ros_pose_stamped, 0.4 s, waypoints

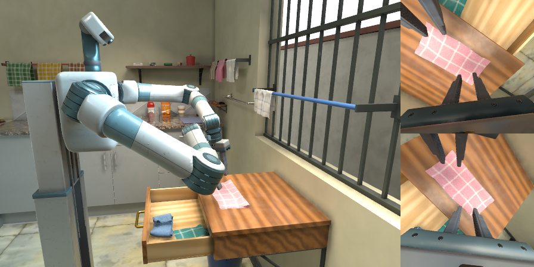R 530 -77 895, 38 -1 -93, 60 -76 25, 34. L 596 61 900, 22 -1 -98, -64 76 -15, 34. Base. Camera 303 -1086 1372, 16 96 -23, 99 -16 -1
right_pose: {position: {x: 0.5300, y: -0.0772, z: 0.8951}, orientation: {x: 0.922, y: 0.337, z: 0.178, w: 0.071}}
right_gripper: {position: 0.0338}
left_pose: {position: {x: 0.5956, y: 0.0606, z: 0.9002}, orientation: {x: -0.347, y: 0.932, z: -0.042, w: 0.101}}
left_gripper: {position: 0.0336}
base: {forward: 0.0000, left: 0.0000, turn_left: 0.000}

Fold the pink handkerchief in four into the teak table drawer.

right_pose: {position: {x: 0.5376, y: -0.0401, z: 0.8879}, orientation: {x: 0.985, y: 0.121, z: 0.117, w: 0.022}}
left_pose: {position: {x: 0.6313, y: 0.0143, z: 0.8909}, orientation: {x: -0.126, y: 0.992, z: -0.010, w: -0.006}}
